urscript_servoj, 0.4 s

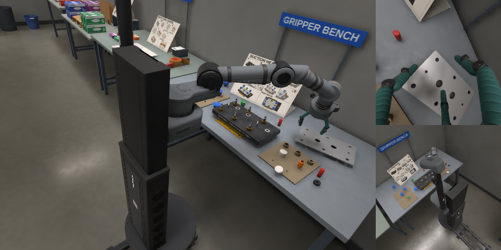R joints 5 35 74 38 14 63 2, 756 -305 99, 49 14 -86, 83 23 51, 111. Torso joints 785. Base. Camera -408 -629 748, 53 61 -59, 79 -60 8
servoj([0.0876, 0.6124, 1.2911, 0.6620, 0.2485, 1.1037, 0.0300])
rq_move(35)
set_torso([0.785])
set_base([0.000, 0.000, 0.0000])

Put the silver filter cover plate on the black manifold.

servoj([0.0937, 0.6025, 1.3176, 0.6494, 0.2606, 1.0850, 0.0299])
